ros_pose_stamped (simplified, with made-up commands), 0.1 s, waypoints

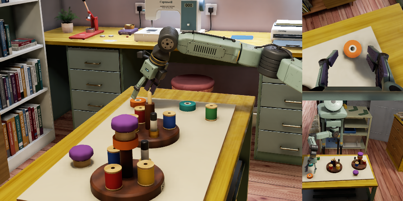R 894 -335 69, 45 -22 -87, -44 -90 0, 80. Base. Camera 562 1062 537, 20 -92 -33, -98 -20 -2
pose: {position: {x: 0.8939, y: -0.3348, z: 0.0693}, orientation: {x: 0.941, y: -0.220, z: 0.251, w: 0.058}}
gripper: {position: 0.0803}
base: {forward: 0.0000, left: 0.0000, turn_left: 0.000}

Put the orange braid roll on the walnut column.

pose: {position: {x: 0.9077, y: -0.3422, z: 0.0433}, orientation: {x: 0.941, y: -0.220, z: 0.251, w: 0.058}}
base: {forward: 0.0006, left: 0.0000, turn_left: 0.000}
